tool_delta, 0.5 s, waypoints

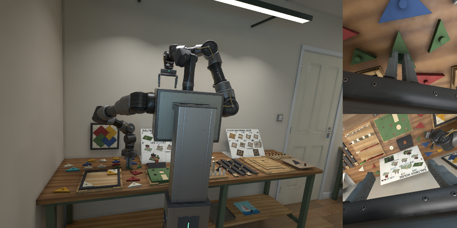R -31 -18 1299, 0 100 0, -98 0 -17, 110. L -283 604 1289, 0 100 0, 98 0 -22, 10. Base. Camera 1434, 1 14 99, 100 -8 0

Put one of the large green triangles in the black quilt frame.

R500500500 L466488451500501448490 B500500500
